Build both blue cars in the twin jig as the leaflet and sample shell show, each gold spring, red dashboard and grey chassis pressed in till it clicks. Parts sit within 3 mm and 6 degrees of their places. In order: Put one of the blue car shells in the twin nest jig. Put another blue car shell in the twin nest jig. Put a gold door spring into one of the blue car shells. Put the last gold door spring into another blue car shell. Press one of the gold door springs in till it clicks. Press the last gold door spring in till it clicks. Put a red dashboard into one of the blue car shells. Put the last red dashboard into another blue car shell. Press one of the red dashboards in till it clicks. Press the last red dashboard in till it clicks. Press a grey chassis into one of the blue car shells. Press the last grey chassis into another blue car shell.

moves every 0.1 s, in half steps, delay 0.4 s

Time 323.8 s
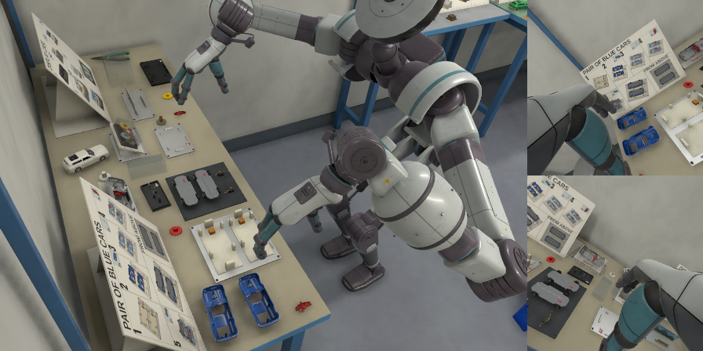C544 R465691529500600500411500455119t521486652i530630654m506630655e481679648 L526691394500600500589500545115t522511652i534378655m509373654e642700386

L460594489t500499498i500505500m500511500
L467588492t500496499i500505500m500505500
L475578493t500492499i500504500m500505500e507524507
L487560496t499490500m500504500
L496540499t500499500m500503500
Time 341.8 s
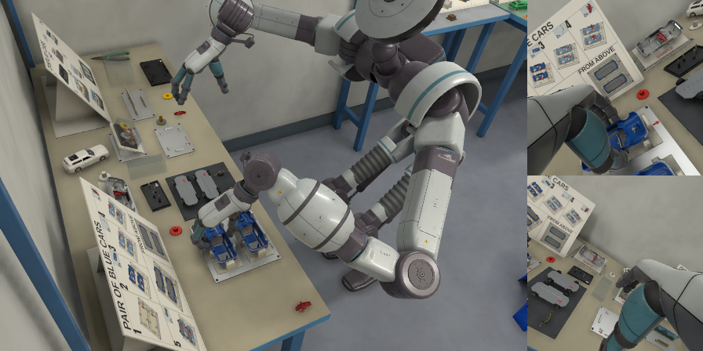C544 R465691529500600500411500455119t521486652i530630654m506630655e481679648 L484741432501600500589499546052t522479653i534407654m509407654e605730401

Li500497500m500497500
Lm500498500
hold
hold
hold
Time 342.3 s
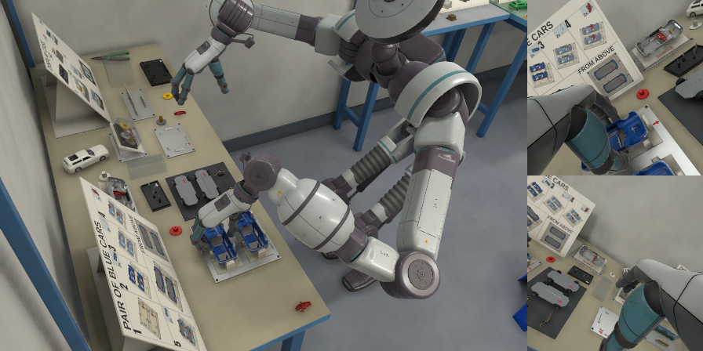C544 R465691529500600500411500455119t521486652i530630654m506630655e481679648 L484741432501600500589499546058t521481653i534403655m510403654e605730401

Rm500499500
Ri497500500m500482500
Ri494500500m500450485
Ri493500499m502433457
Ri494500499m503445442
Rm503473454
hold
Rm500498493
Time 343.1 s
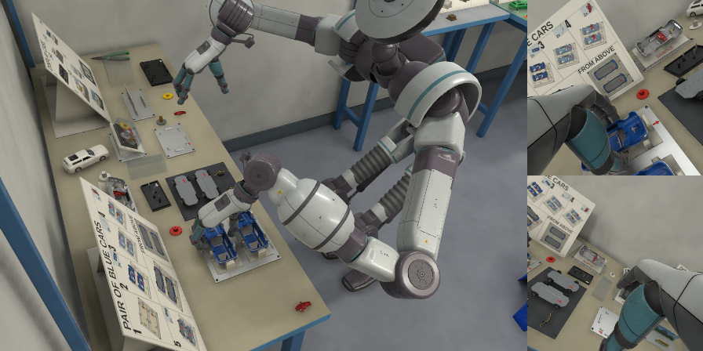C544 R465691529500600500411500455105t521486652i526629653m505596648e481679648 L484741432501600500589499546060t521482653i534402655m510402654e605730401

hold
Rm500500499
hold
L500496500
L500486500
L500472500
